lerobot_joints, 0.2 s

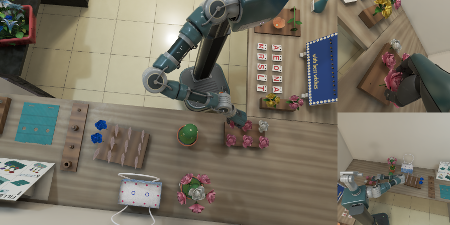R joints 59 59 -92 118 44 -35 -1, 454 -107 117, 28 -11 -95, 35 94 -1, 17, tips 16 23 124, 15 67 125, 7 44 68, -10 41 60, -22 41 54. Torso joints 832. Base. Camera 555 -484 1238, -22 6 -97, 28 96 0
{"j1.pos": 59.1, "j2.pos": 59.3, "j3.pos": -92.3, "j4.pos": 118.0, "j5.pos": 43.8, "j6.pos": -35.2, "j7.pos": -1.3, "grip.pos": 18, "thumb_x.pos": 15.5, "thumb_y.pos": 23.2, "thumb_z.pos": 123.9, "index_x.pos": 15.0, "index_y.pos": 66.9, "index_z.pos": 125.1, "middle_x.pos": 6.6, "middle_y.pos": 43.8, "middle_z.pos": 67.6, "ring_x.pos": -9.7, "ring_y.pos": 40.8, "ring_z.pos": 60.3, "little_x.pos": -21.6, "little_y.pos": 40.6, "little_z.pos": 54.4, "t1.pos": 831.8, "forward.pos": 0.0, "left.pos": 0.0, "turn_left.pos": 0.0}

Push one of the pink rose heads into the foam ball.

{"j1.pos": 60.7, "j2.pos": 59.5, "j3.pos": -91.4, "j4.pos": 119.3, "j5.pos": 46.2, "j6.pos": -38.6, "j7.pos": 0.4, "grip.pos": 2, "thumb_x.pos": 15.5, "thumb_y.pos": 26.0, "thumb_z.pos": 123.7, "index_x.pos": 15.6, "index_y.pos": 62.6, "index_z.pos": 124.3, "middle_x.pos": 6.5, "middle_y.pos": 43.7, "middle_z.pos": 68.0, "ring_x.pos": -9.8, "ring_y.pos": 40.5, "ring_z.pos": 60.5, "little_x.pos": -20.4, "little_y.pos": 40.3, "little_z.pos": 55.1, "t1.pos": 831.9, "forward.pos": 0.1, "left.pos": -0.1, "turn_left.pos": 0.0}
